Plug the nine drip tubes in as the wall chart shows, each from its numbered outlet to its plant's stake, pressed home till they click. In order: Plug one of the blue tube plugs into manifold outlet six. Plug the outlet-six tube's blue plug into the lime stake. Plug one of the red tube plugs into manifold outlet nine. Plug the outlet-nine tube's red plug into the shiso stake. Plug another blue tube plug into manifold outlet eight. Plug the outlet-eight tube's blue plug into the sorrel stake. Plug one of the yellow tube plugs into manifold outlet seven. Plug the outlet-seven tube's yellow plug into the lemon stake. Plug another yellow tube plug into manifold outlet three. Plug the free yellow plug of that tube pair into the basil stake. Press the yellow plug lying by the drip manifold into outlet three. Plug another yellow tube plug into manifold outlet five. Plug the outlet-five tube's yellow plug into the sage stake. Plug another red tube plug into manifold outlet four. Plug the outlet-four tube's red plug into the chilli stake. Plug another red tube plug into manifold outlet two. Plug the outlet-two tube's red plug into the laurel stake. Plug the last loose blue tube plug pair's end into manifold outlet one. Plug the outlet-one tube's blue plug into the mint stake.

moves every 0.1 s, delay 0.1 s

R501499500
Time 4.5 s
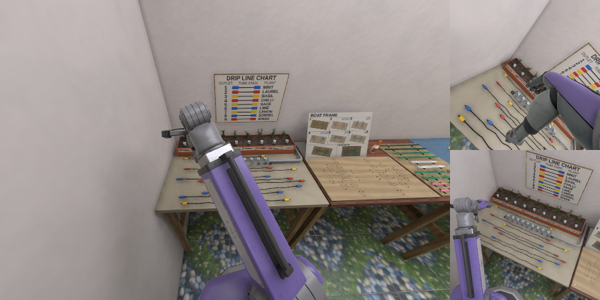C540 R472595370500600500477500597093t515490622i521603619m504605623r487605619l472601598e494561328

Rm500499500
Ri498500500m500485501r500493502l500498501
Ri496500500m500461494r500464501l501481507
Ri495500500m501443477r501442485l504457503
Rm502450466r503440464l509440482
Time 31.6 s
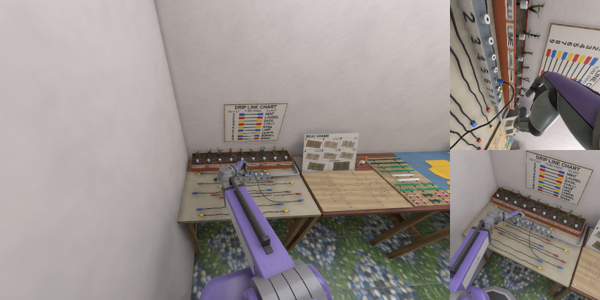C540 R539683412584554507493499600010t517528604i518568605m506536586r491531578l482532570e505647356

R560505518499498507500
R561506513500498506500
R562506508500497506500
R562506502500497506500
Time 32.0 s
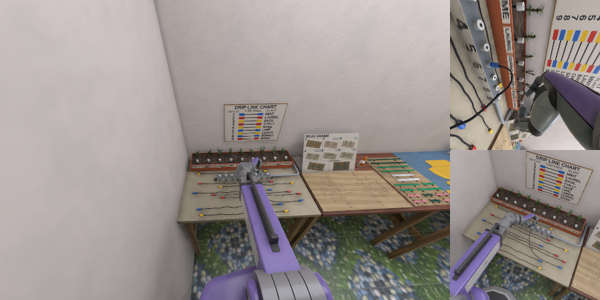C540 R564686419578562508490500599010t517527605i518568605m506536587r491531578l482532570e531646363

R563507498499498506500
R562508493499498506500
R560508489499498506500
R559509483499498506500
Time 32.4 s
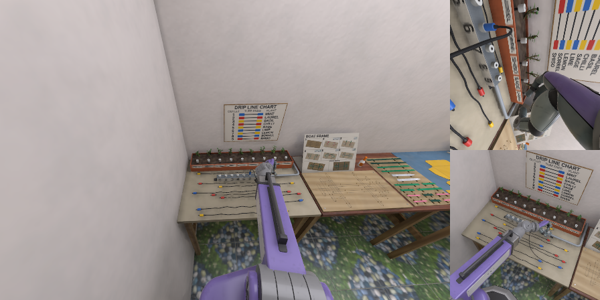C540 R584689418573568509487500599010t517527605i518568605m506536587r491531578l482532570e547647362

R558511478499499506500
R554514473499499506500
R551516470499498506500
R545520466499498506500
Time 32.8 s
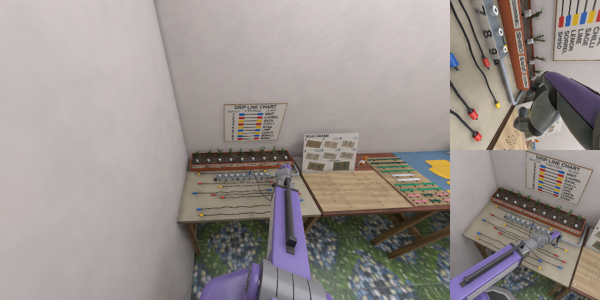C540 R606694409567574510485500599010t517527605i518568605m506536587r491531578l482532570e568648356

R540524462499498506500
R530528459499498507500
R521531459499498507500
R510530464499499505500
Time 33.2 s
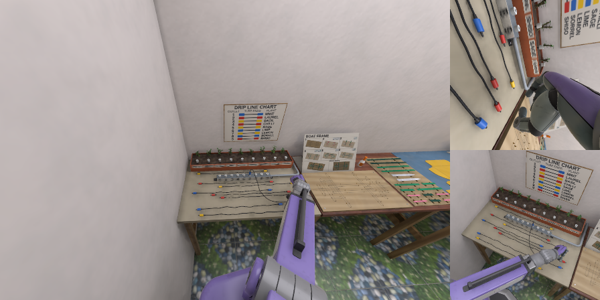C540 R620704395560579511482499598010t517527605i518568605m506536587r491531578l482532570e583653344

R502527471499499503500
R497522479
R496517485499500501500
R497510492
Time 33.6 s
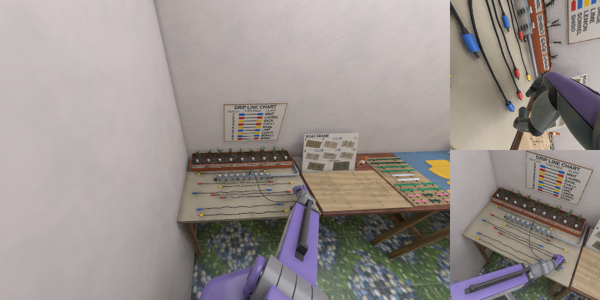C540 R621714384557581512481499598010t517527605i518568605m506536587r491531578l482532570e587661334

hold
hold
hold
hold
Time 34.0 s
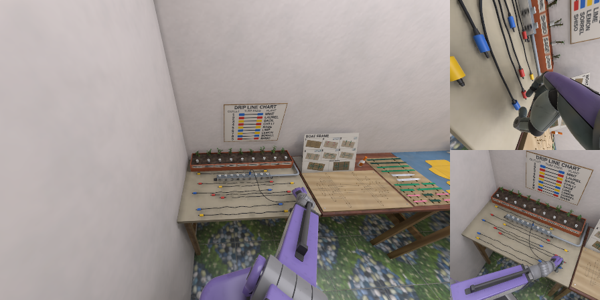C540 R620716383556582511481500598010t517527605i518568605m506536587r491531578l482532570e586663332

hold
R498499501
hold
hold
hold
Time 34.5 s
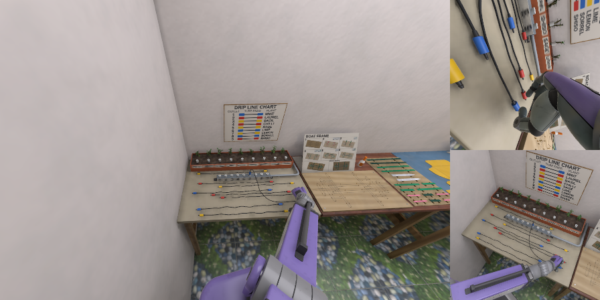C540 R620716383556582511481500598010t517527605i518568605m506536587r491531578l482532570e586663332

R506506500
R511513501500501500500
R512517502
R510517502
R507516501
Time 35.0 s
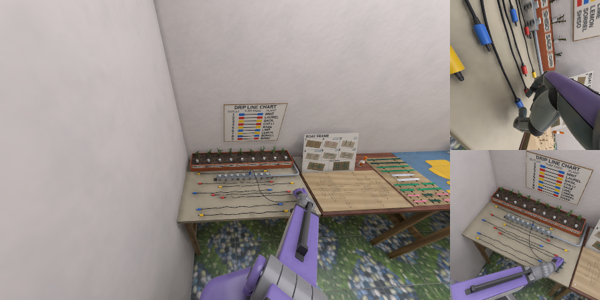C540 R623720384556582510482500598010t517527605i518568605m506536587r491531578l482532570e589666334

R504514500
hold
R500505499i500500501
R500505500499500500500t501500500
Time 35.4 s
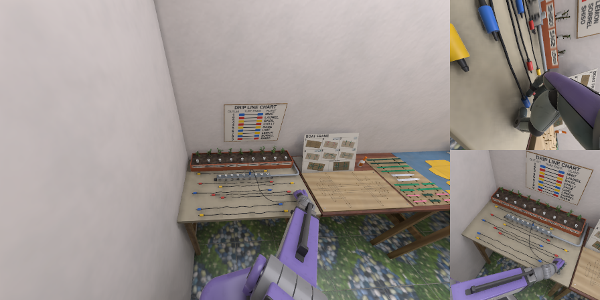C540 R625724384557582511483499598009t517528604i518568604m506536587r491531578l482532570e591670334

Ri500500502
hold
Ri500500502
hold
R501503499i500500503
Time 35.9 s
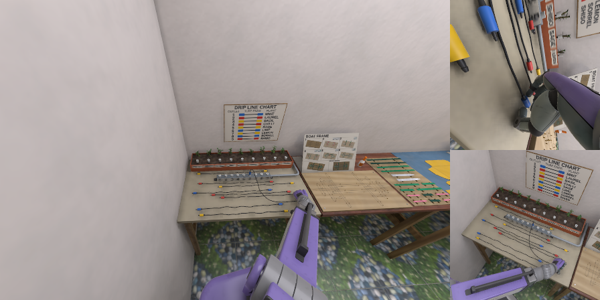C540 R625724384556582511483499599009t517528604i518568604m506536587r491531578l482532570e591670335

Rt501503500i500498501
Rt500505500i500496500
R501503500
hold
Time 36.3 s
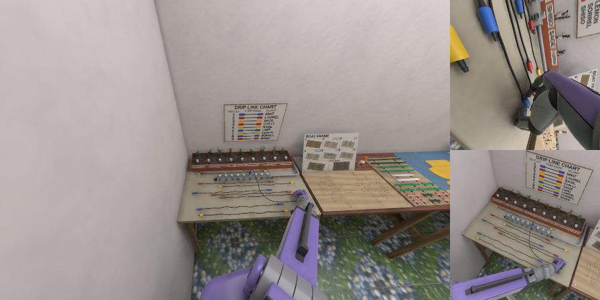C540 R625724384556582510483499598006t517531604i518568605m506536587r491531578l482532570e591670334

hold
Rt500501500i500496500
Rt500501500
Rt500502500
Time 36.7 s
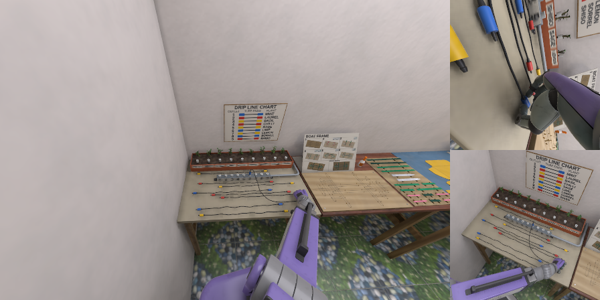C540 R625724384556582510483500598003t517533604i518566604m506536587r491531578l482532570e591670334

Rt500502500i500496500
Rt500502500
Rt500502500
Ri500496500
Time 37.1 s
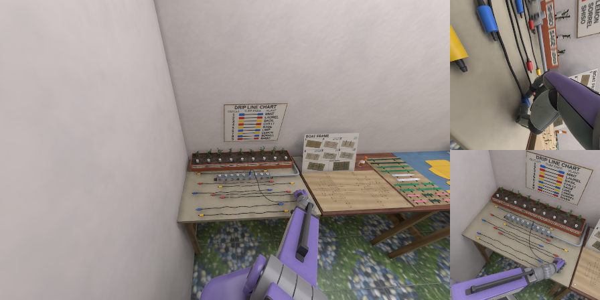C540 R625724384556582510483500598000t517535604i518565604m506536587r491531578l482532570e591670334

Rt500502500
hold
Ri501496500
Rt501500500
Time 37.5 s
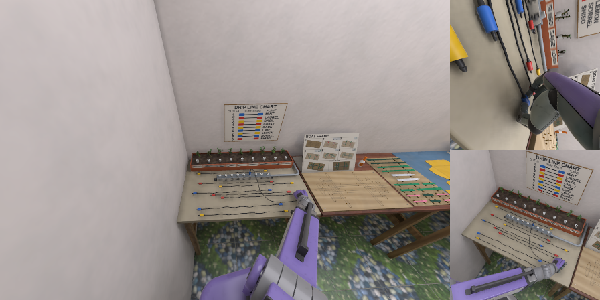C540 R625724384556582510483500598000t517537604i518564604m506536587r491531578l482532570e591670334

Rt501501498i501496499m500500499
Rt501510493i502488494m500499497r501499496l501500498
Rt502518487i504481487m500498496l502499496
R500503499t503520486i505480486m500498496r500499496
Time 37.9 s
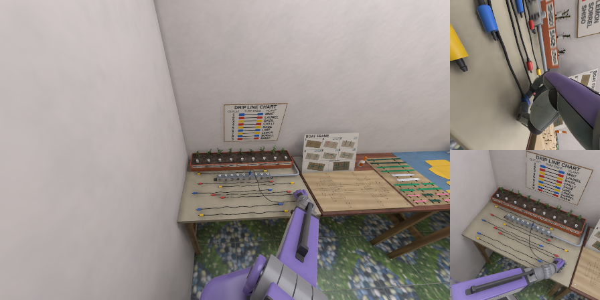C540 R625724384556582510483500598000t517538603i519561603m506535585r491531577l482532568e591670334

Rt503521486i504481488m500498496r500499496l502500496
Ri504482489m500498496r500499496l501500496
Rm500499496r500499496l501499496
Rt504520485m500499496r500499496l501499496
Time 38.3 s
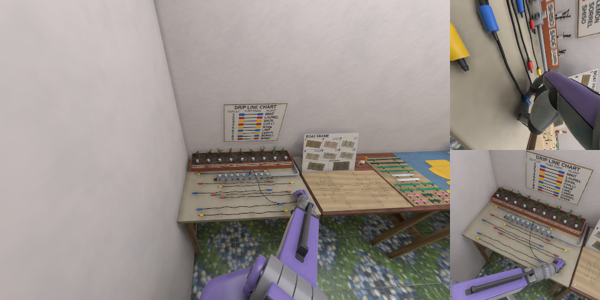C540 R625724384556582510483500598000t517539603i519561603m506533580r492529572l483531563e591670334

Ri504481488m500499496r500499496l501500496
R500502500m500499496r500499496
R500498500m500499496r500499496
R499494500m500500496r500500496l500501499
R498489501
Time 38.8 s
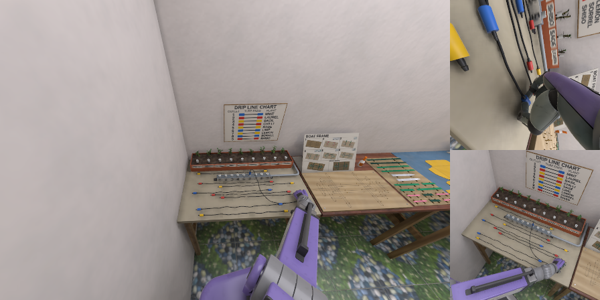C540 R625724384556582510483500598000t518539604i519561603m507532575r492528567l484531558e591670334

R497485502500500500500t502517487i503485491m500500497r500500497l500500499
R495481503499500502500t502513490i502489494m500500497r500500496l500500498
R494477504498500505500t501509494i501493497m500500497
R490471507497500508500l501500500
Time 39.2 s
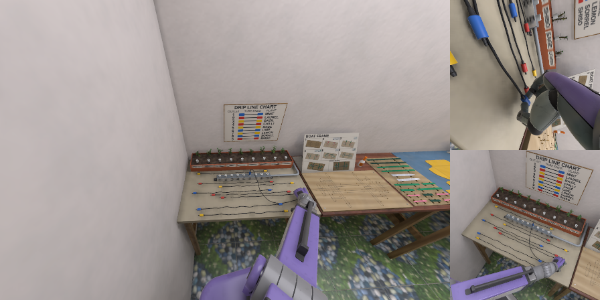C540 R624719384556583510483500598000t518538604i519560603m507532571r492528565l483531556e590665335

R485466510497501511500m500501500l500500501
R478460515496501514500
R471456520495500516500t502512492i502490494r500501499l500500502
R466457524494500518500t502514490i503487493
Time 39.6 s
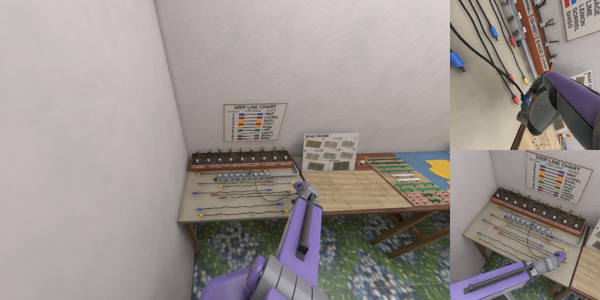C540 R618707388544590506483502599000t518538604i519561604m507532569r492528563l483531555e589652339

R462460526494500518500t502516488i503486491
R458465529494500519500t503518487i502484489
R455470530494500519500t504520486i499482487
R453476532494500519500t505521485i503482487
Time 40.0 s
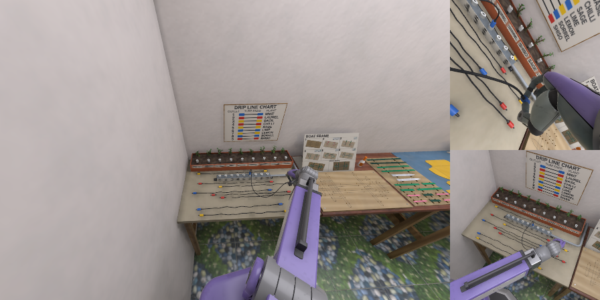C540 R603691398522597498482506598000t516538603i520560603m507533570r492529563l483531556e587637351

R452480533495500519500
R451485534495500519500t504521484
R449488534495500519500
R448491534494500519500
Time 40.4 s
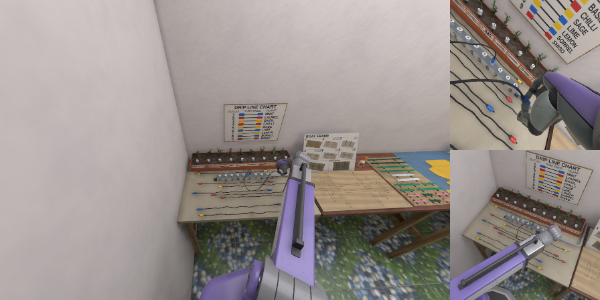C540 R584683410499600491480509598000t517538604i519560603m507533570r492529563l483531556e583630365

R448493534494500519500
R449496535495500520500
R448498535495500520500
R448500535495500520500
